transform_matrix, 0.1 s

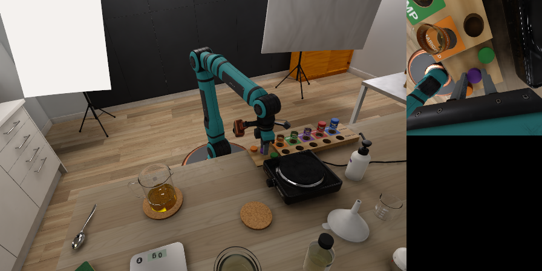R 497 83 940, 0 0 -100, 97 -24 0, 31. Base. Camera 1166 -327 1603, -79 17 -59, 28 95 -12
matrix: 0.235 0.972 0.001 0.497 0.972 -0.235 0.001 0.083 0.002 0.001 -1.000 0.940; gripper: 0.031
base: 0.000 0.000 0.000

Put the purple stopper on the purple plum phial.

matrix: 0.234 0.972 0.000 0.497 0.972 -0.234 0.002 0.088 0.002 0.000 -1.000 0.981; gripper: 0.000
